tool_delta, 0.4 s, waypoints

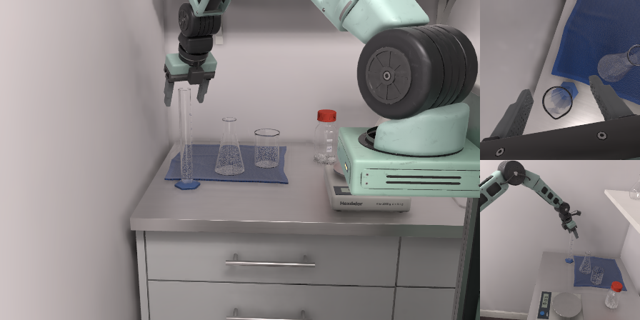R -136 283 1351, -22 88 42, 89 0 46, 75. Camera 509, 0 31 95, 100 0 0

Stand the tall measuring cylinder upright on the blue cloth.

R500500500500500500465
